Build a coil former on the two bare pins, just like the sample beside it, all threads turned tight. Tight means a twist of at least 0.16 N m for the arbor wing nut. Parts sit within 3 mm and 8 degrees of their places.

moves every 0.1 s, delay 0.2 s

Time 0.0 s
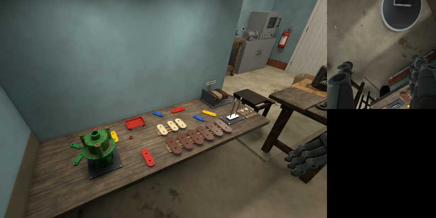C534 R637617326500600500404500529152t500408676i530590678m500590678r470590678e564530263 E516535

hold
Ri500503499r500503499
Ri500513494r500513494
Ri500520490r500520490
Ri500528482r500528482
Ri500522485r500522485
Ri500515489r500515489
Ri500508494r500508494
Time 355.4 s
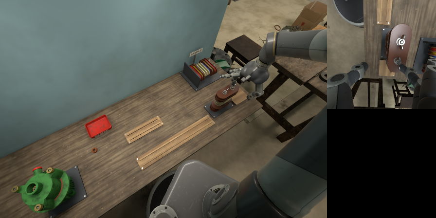C560 R604660370500600500447500585086t500451676i530622660m500560678r470623658e589541286 E529560

Rm500474499
Rm500472498
Rm500470498
Rm500468497
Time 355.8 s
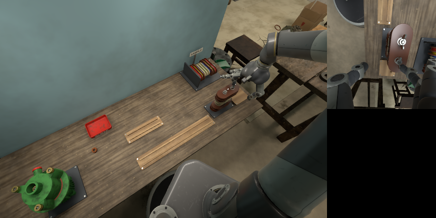C560 R605660370500600500447500585086t500451676i530622660m500561678r470623658e589541286 E529560

Rm500466496
Rm500465496
Rm500464495
Rm500463494
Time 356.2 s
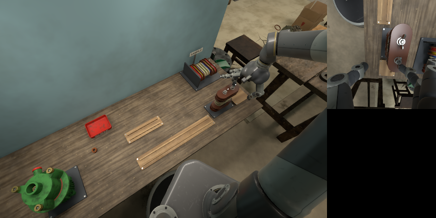C560 R604660370500600500447500585083t500451676i530622660m500557678r470623658e589541286 E529560

R507500493m500462493
Rm500461493
R508500492m500460492
Rm500459492
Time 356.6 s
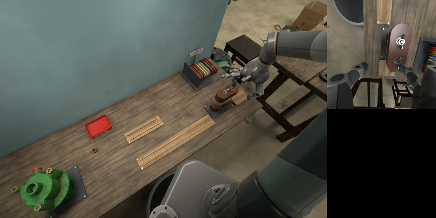C560 R604660371500600500447499585081t500451676i530622660m500555678r470623658e589541286 E529560

Rm500457491
Rm500456491
Rm500456490
Rm500455489
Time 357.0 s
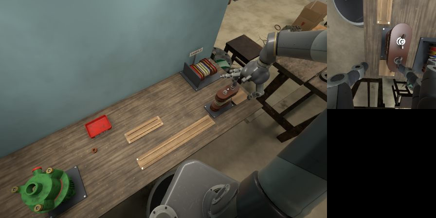C560 R605660370500600500447499585079t500451676i530622660m500554678r470623658e589541286 E529560

Rt500495500m500459491
R504500496t500487500m500467494
R498499503t500482500m500474497
R495490508m500478498
R493478509t500490500m500485499
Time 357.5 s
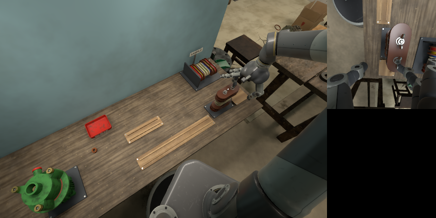C560 R604660371500600500447499585080t500448676i530622660m500551678r470623658e589541286 E529560

R492469500m500494500
R491466490m500515502
R490468481m500528501
R489473474m500527500
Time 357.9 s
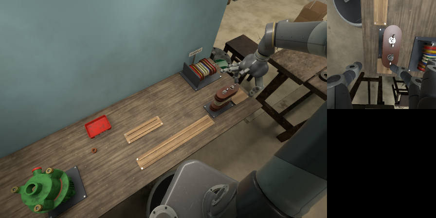C560 R601652374500600500448500585077t500433676i530622660m500533677r470623658e586539287 E529560

R489475471m500519499
R489475471
R490477474
R492481477
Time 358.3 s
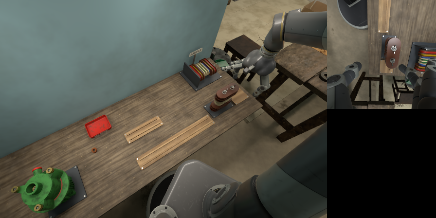C560 R597640366500600500448500585103t500433676i530622660m500559679r470623658e578530275 E529560

R494486483
R495490489
R497495494
hold
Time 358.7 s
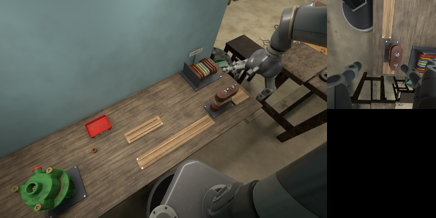C560 R592630354500600501448500585109t500432676i530622660m500565678r470623658e569524265 E529560

hold
hold
hold
hold
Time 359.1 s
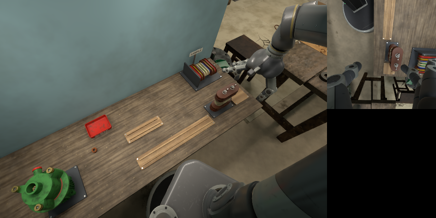C560 R591629352500600500448500585109t500432676i530622660m500565678r470623658e568523264 E529560

hold
hold
hold
hold
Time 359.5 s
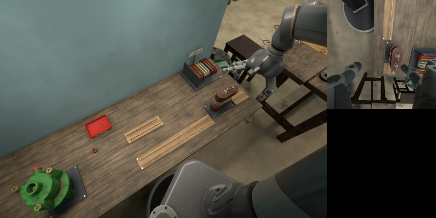C560 R591629352500600500448500585109t500432676i530622660m500565678r470623658e568523264 E529560

hold
hold
hold
hold
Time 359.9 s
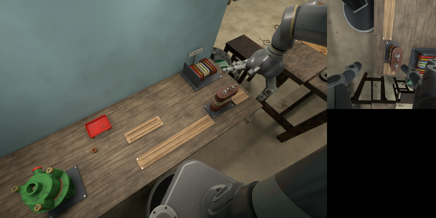C560 R591629352500600500448500585109t500432676i530622660m500565678r470623658e568523264 E529560

done
